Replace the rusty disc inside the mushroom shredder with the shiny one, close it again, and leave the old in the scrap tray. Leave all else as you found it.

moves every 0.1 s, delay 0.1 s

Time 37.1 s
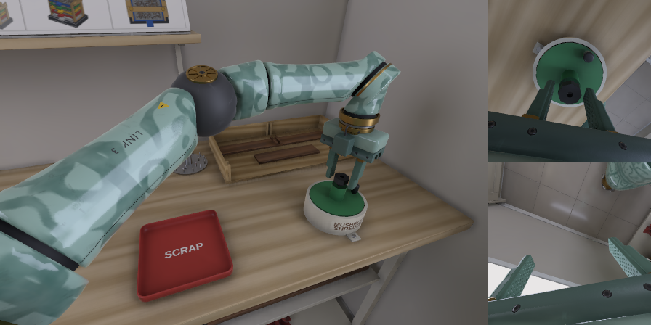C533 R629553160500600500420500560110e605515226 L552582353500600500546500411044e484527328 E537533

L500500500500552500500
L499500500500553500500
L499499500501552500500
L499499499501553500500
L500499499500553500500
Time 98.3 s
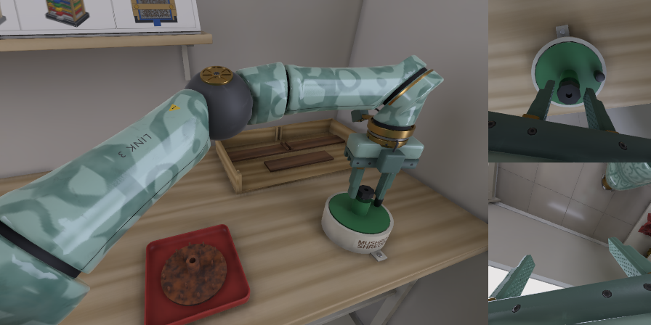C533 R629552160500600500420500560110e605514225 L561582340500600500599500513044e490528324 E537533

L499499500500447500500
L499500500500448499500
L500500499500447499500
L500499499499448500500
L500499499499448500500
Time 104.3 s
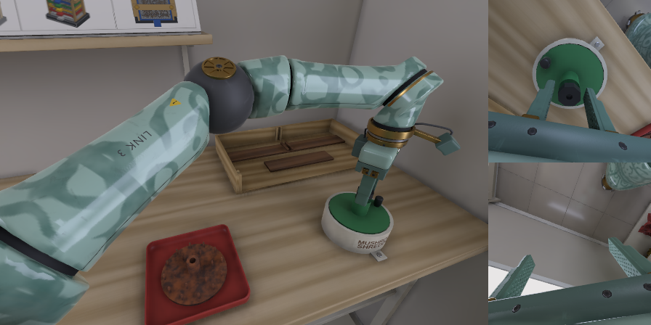C533 R629552160500600500420500560110e605514226 L561583340500600500451500413044e490525324 E537533

L499500500500448500500
L500499499500449500500
L499499499500449500500
L499499500500448500500
L499499500500448499500
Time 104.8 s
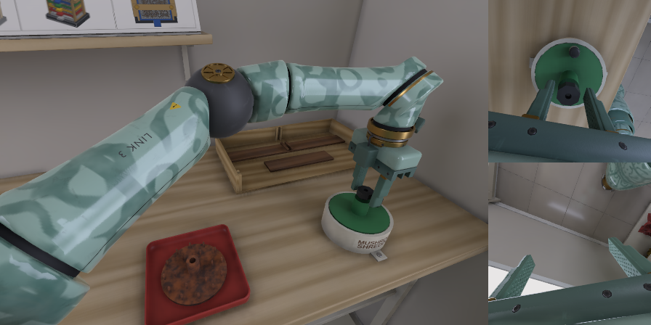C533 R629552160500600500420500560110e605514226 L560583340500600500546500411044e490527324 E537533

L500500499500448499500
L500500499499449500500
L500500500499448500500
L499499500500448500500
L499499499500447500500
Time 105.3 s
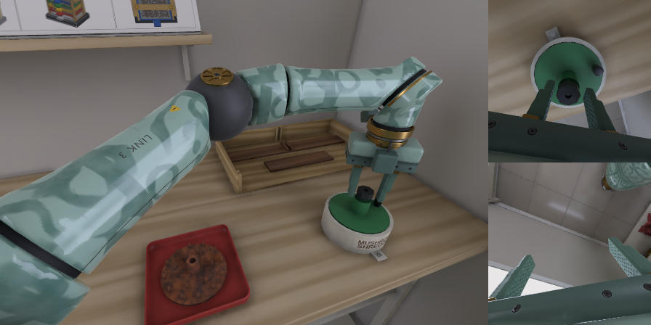C533 R629552160500600500420500560110e605514226 L560583340500600500599500490044e489528325 E537533

L499499499500448500500
L500500499500449500500
L500500500500449499500
L499500500500448499500
L499499500499448500500
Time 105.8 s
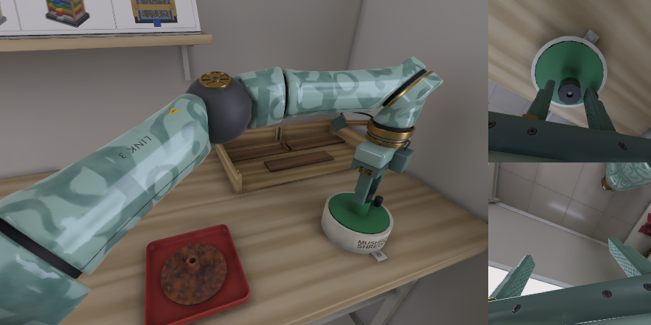C533 R629552160500600500420500560110e605514226 L560583340500600501563499578044e489530325 E537533

L500499499499449500500
L500500499500449500500
L499499499500448500500
L499499500499452500500
L500500500500471499500
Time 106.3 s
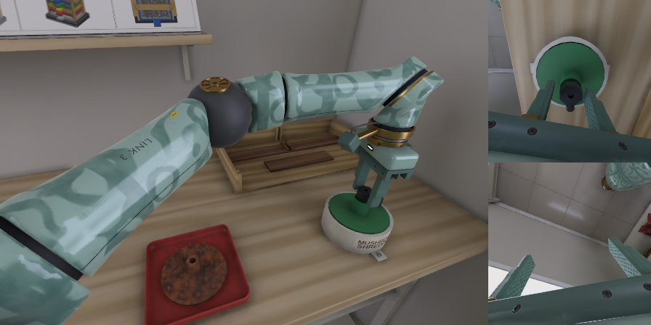C533 R629552160500600500420500560110e605514226 L560582340500600500472500596044e490531325 E537533

L500500499500490500500
hold
L499499500500500500500
hold
hold
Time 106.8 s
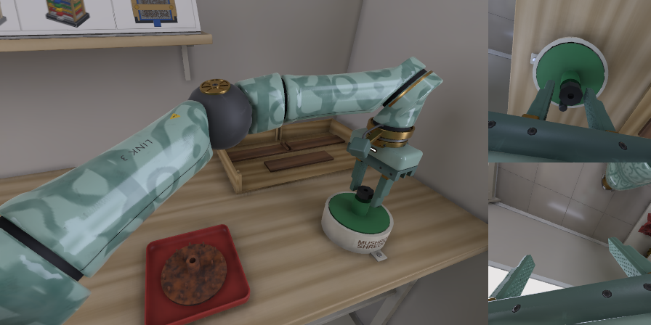C533 R629552160500600500420500560110e605514226 L560583340500600500463500593044e489532326 E537533

L500499499500500500460
L500499499500500500460
L500499500500500500468
hold
L500499499500504500500
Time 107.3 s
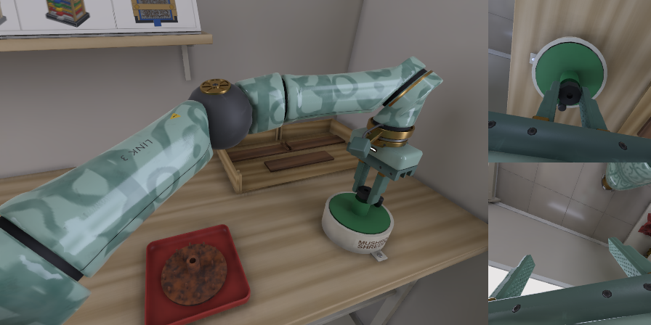C533 R629552160500600500420500560110e605514226 L560583340500600500463500593029e490532325 E537533

L500499499500523500500
L500499499500542500500
L500499499500550500500
L500499499500552500500
L500499499501552500500
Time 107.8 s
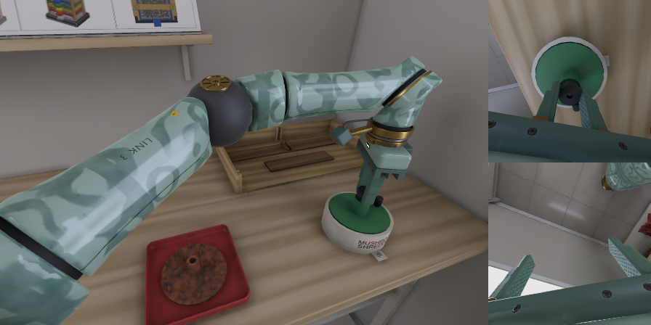C533 R629552160500600500420500560110e605514226 L560583340500600500534500594029e490530325 E537533

L500499499501551500500
L500499499501552500500
L500499499501553500500
L500499499501552500500
L500499499501552500500
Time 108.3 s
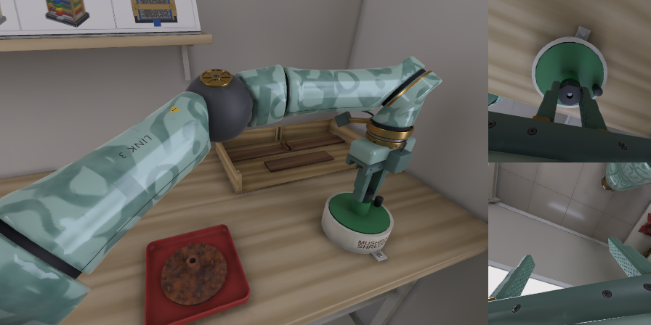C533 R629552160500600500420500560110e605514225 L560583340500600500594500533029e490528325 E537533

L500499499501553500500
L500499499501552499500
L500499499501552499500
L500499499501552500500
L501499499501552500500
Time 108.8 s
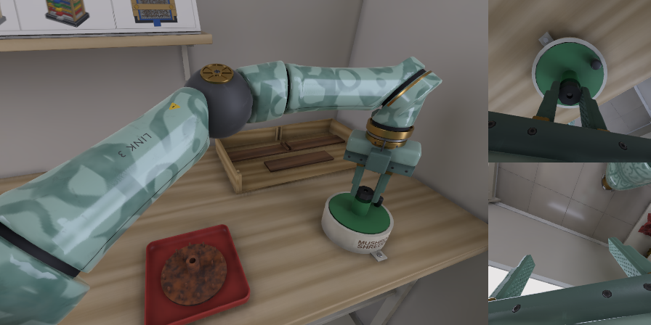C533 R629552160500600500420500560110e605514225 L560583340500600500573500432029e490526324 E537533

L501499499500552500500
L501499499500552500500
L500499499501552499500
L500499499501552499500
L500499499501552500500
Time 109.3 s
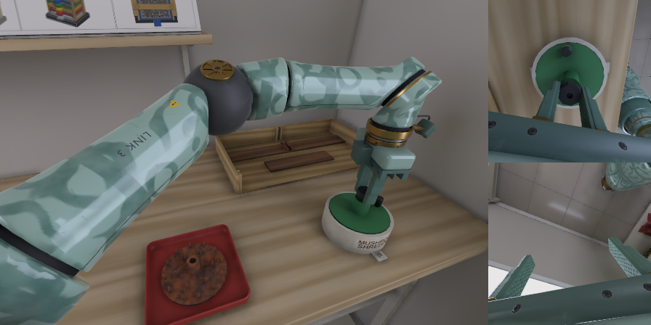C533 R629552160500600500420500560110e605514225 L560583340500600500482500402029e489525324 E537533

L501499499501552500500
L501499499501552500500
L501499499501552500500
L501499499501552500500
L501499499501553500500
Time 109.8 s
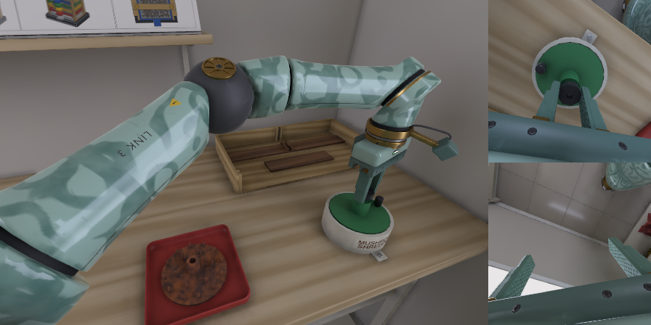C533 R629552160500600500420500560110e605514225 L560583340500600499408500460029e490524323 E537533

L500499499501553500500
L500499499501552499500
L500499499501548499500
L501499499501530499500
L501499499501510499500
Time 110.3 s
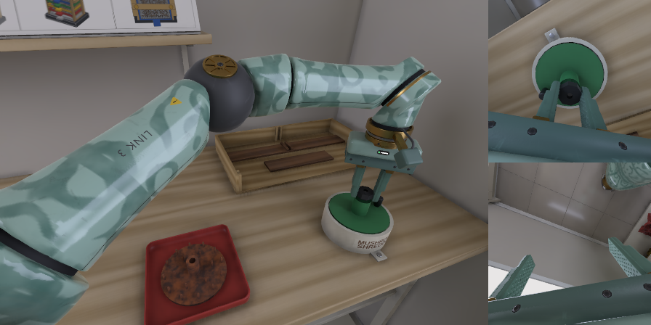C533 R629552160500600500420500560110e605514225 L560583340500600499410500543029e490524323 E537533

hold
hold
L500499499500478499515
L500499499500456499500
L500499500500448499500
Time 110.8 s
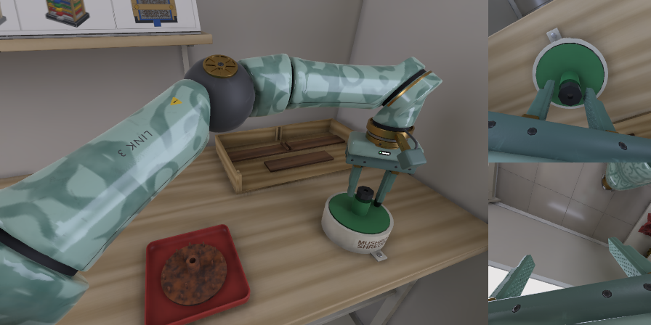C533 R629552160500600500420500560110e605514226 L560583340500600500401500514044e490524323 E537533

L500499500500448500500
L499499500500449500500
L500499499500448499500
L500500499500448499500e498505503
L499500500500449500500
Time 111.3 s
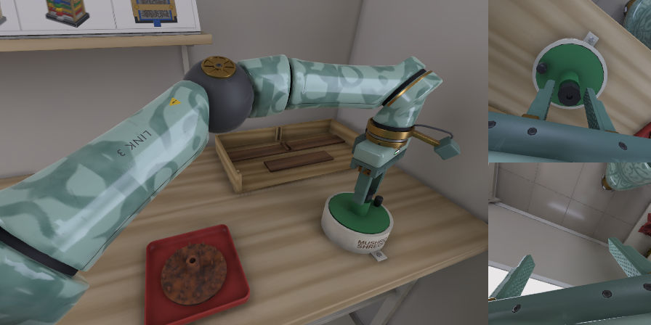C533 R629552160500600500420500560110e605514226 L560583340500600500434500425044e490525324 E537533

L499500500500448500500
L499499500500448500500
L499499500499449499500
L500499500500449499500
L500500500500448500500
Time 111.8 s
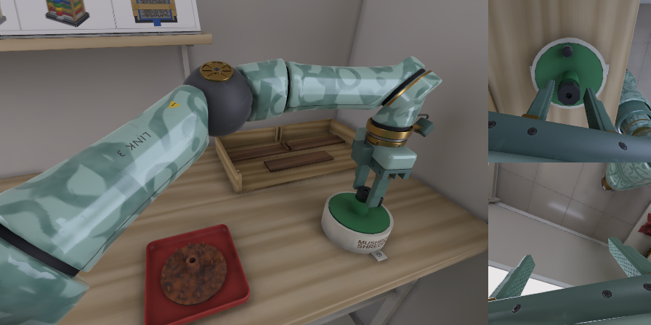C533 R629552160500600500420500560110e605514225 L560582340500600500526500403044e489526324 E537533

L500500499500448500500
L499499499500448500500
L499499500499449499500
L500499500499448499500
L500500500500448500500
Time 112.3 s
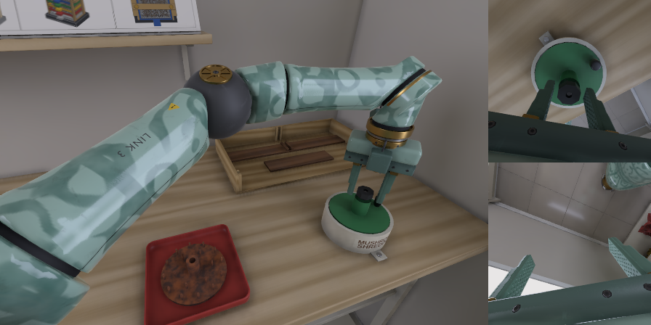C533 R629552160500600500420500560110e605514226 L560582340501600500591499459044e489527325 E537533

L500500499500448500500
L499500499500448500500
L499499500500448500500
L499499499499449500500
L500499499499449499500
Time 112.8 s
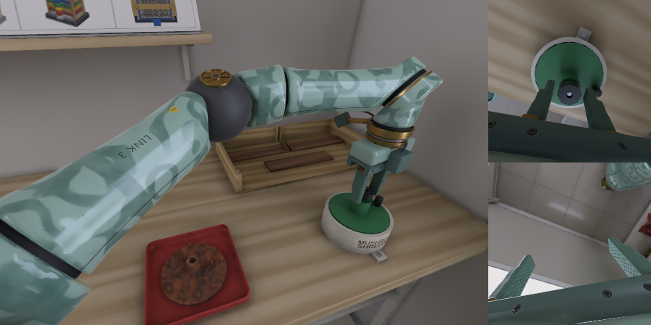C533 R629552160500600500420500560110e605514225 L560582340500600500578500562044e489529325 E537533

L500500500500449500500
L499500500500448500500e500508502
L499499499500448500500
L499499499499449500500
L500500499499453499500
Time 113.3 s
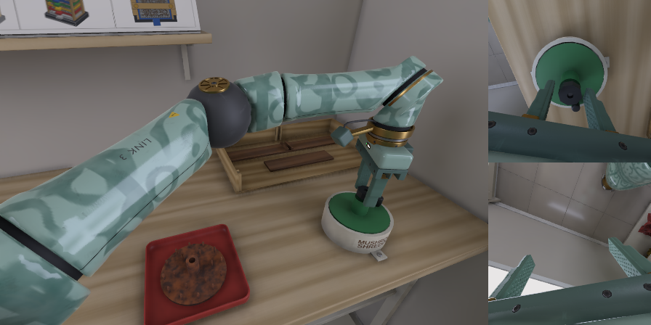C533 R629552160500600500420500560110e605514225 L560582340500600500501500600044e489531325 E537533

L500500500500470500500
L500499500500490500500
hold
hold
L499500500500500500460
L499499500500500500460
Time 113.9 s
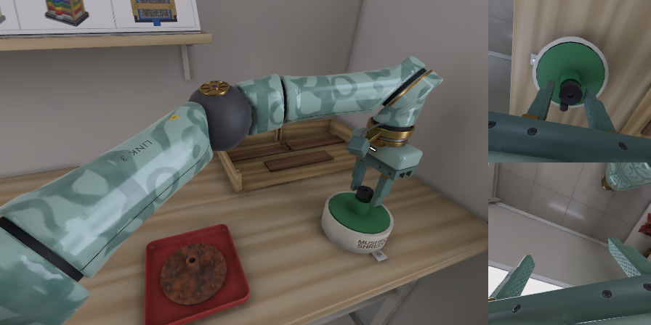C533 R629552160500600500420500560110e605514225 L560582340500600500466500594044e489532326 E537533

L500499499500500500468
L500499498
L500499498500504500500
L500499498500522500500
L500499498500542500500
